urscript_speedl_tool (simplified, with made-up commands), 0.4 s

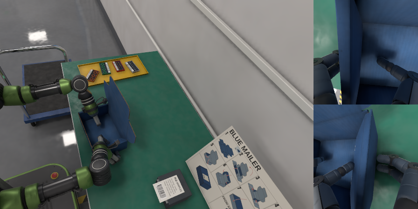R -74 887 435, 26 80 54, 62 29 -73, 46, tips 0 -32 130, 12 31 131, -12 31 131. L -180 906 609, 14 98 13, 49 4 -87, 46, tips 0 32 130, 12 -31 130, -12 -30 130. Base. Camera 913, 12 76 63, 99 -16 0

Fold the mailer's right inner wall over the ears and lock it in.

right: speedl(in_tool([-0.005, 0.017, 0.023, -0.49, -0.24, 0.06]), a=5)
right: rq_move(175)
right: set_thumb([0.000, 0.000, 0.000])
right: set_index([0.000, -0.014, -0.002])
right: set_middle([0.000, -0.013, 0.000])
left: speedl(in_tool([0.000, 0.000, 0.000, 0.00, 0.00, 0.00]), a=5)
left: rq_move(154)
left: set_thumb([0.000, -0.001, -0.004])
left: set_index([0.000, 0.000, 0.000])
left: set_middle([0.000, 0.000, 0.000])
set_base([0.000, 0.000, 0.000])
